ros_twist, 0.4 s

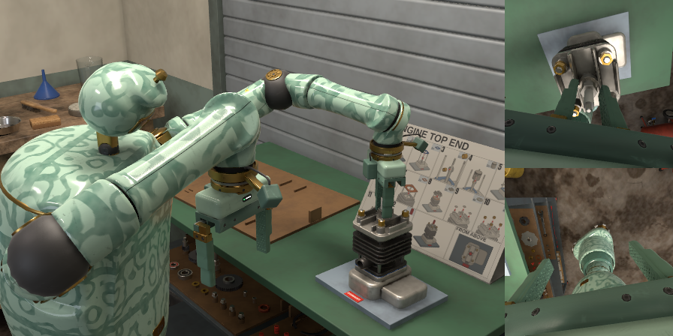R 400 -231 345, 0 0 -100, -44 -90 0, 110. L 582 268 209, 0 0 -100, 41 -91 0, 31. Base. Camera 647 -1035 833, -24 89 -38, 97 25 -3

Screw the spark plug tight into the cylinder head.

right_twist: {linear: {x: 0.000, y: 0.000, z: 0.000}, angular: {x: 0.00, y: 0.00, z: 0.00}}
right_gripper: {position: 0.110}
left_twist: {linear: {x: -0.001, y: 0.001, z: -0.001}, angular: {x: -0.02, y: 0.01, z: 1.64}}
left_gripper: {position: 0.031}
cmd_vel: {linear: {x: 0.000, y: 0.000}, angular: {z: 0.000}}
